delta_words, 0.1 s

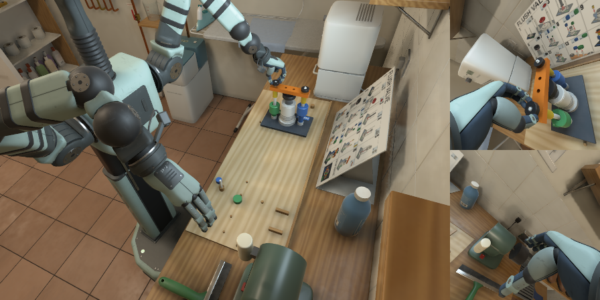R -109 466 277, 0 100 0, 82 0 -57, 81, tips 13 -10 103, 18 89 104, 3 90 105, -11 90 102. L 136 669 933, 0 100 1, -94 0 -35, 20, tips 12 -22 104, 20 -56 105, 5 -55 104, -8 -36 47. Base. Camera 883, -7 75 66, 100 9 0

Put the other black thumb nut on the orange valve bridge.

R right 1 away 1 L left 1 down 2 near 1 tipnear 1 cw 22 close 15t503476491i498516494m500508497r500501500 B500500500
